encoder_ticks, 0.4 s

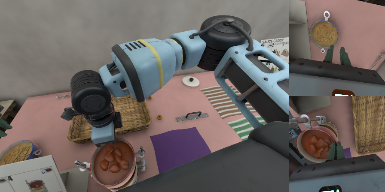R joints 124 9 -99 110 101 -80 14, 350 26 1000, -2 -1 -100, 100 -10 -2, 3. L joints 119 58 -109 80 -84 79 -78, 543 439 947, 0 1 -100, 99 -16 0, 21. Torso joints 453. Base. Head -18 46. Camera 163 -25 1369, 66 -22 -72, -31 -95 0
3456,2154,924,3304,3198,1142,2212,3,3405,2703,809,2955,1096,2952,1158,21,453,0,0,2048,1842,2570

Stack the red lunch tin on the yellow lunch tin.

3445,2153,917,3303,3190,1149,2212,0,3405,2703,809,2956,1096,2952,1158,21,453,0,0,2048,1842,2570
